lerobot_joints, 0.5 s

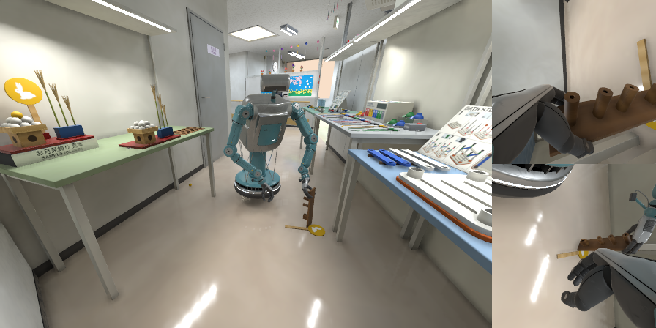R joints 18 23 -48 81 -9 -28 -30, 400 -154 255, 42 -36 -83, 21 93 -29, 24, tips 15 27 124, 21 66 125, 4 66 126. L joints 56 26 -100 61 -67 -37 76, 559 165 291, 70 26 -66, -38 93 -3, 70, tips 15 -5 125, 21 -93 125, 4 -87 126. Torso joints 19. Base. Camera 1398 -845 1036, -83 43 -37, 46 89 -1
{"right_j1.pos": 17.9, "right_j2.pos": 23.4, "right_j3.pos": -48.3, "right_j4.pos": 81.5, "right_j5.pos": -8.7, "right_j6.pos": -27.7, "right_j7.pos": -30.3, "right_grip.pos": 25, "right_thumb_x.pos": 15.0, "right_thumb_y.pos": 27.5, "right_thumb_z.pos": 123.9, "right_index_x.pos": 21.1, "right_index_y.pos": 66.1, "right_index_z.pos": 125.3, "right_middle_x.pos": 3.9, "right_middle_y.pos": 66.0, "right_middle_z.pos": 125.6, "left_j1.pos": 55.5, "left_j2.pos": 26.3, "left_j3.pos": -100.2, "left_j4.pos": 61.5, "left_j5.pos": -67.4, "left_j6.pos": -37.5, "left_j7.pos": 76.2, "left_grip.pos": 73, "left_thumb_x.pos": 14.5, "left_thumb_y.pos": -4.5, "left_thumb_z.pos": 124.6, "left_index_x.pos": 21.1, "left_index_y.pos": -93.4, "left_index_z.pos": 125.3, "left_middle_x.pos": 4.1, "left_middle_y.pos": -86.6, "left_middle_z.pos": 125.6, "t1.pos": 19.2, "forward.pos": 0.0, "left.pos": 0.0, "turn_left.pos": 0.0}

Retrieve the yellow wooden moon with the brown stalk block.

{"right_j1.pos": 17.9, "right_j2.pos": 23.4, "right_j3.pos": -48.3, "right_j4.pos": 81.4, "right_j5.pos": -8.7, "right_j6.pos": -27.7, "right_j7.pos": -30.3, "right_grip.pos": 25, "right_thumb_x.pos": 14.9, "right_thumb_y.pos": 27.3, "right_thumb_z.pos": 123.9, "right_index_x.pos": 21.1, "right_index_y.pos": 66.1, "right_index_z.pos": 125.3, "right_middle_x.pos": 3.9, "right_middle_y.pos": 66.1, "right_middle_z.pos": 125.5, "left_j1.pos": 56.9, "left_j2.pos": 24.5, "left_j3.pos": -99.6, "left_j4.pos": 57.6, "left_j5.pos": -68.8, "left_j6.pos": -35.0, "left_j7.pos": 78.8, "left_grip.pos": 58, "left_thumb_x.pos": 15.5, "left_thumb_y.pos": -26.5, "left_thumb_z.pos": 123.6, "left_index_x.pos": 19.2, "left_index_y.pos": -72.4, "left_index_z.pos": 125.3, "left_middle_x.pos": 4.1, "left_middle_y.pos": -85.1, "left_middle_z.pos": 125.5, "t1.pos": 19.3, "forward.pos": 0.1, "left.pos": 0.1, "turn_left.pos": 0.0}
